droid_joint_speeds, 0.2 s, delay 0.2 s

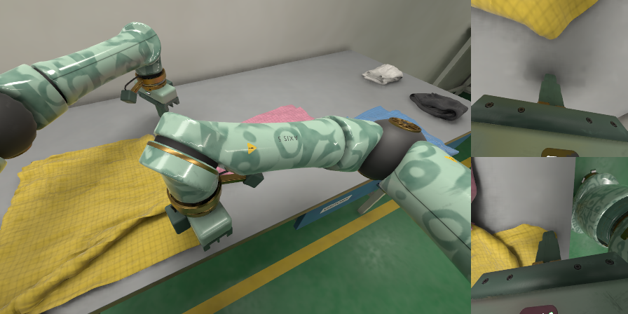R joints 99 2 -81 112 -142 126 120, 388 56 158, -1 2 -100, -83 -56 0, 0. L joints 109 20 -86 50 120 -110 29, 721 210 157, 4 2 -100, 59 81 4, 0. Torso joints 126. Base. Head 0 48. Camera 251 0 516, 67 0 -74, 0 -100 0

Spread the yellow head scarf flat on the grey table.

[0.00, 0.01, 0.00, 0.01, 0.00, 0.00, 0.00, 1.00, 0.00, -0.03, 0.00, -0.05, 0.00, 0.00, -0.02, 1.00, 0.000, 0.000, 0.000, 0.00, 0.00, 0.00]
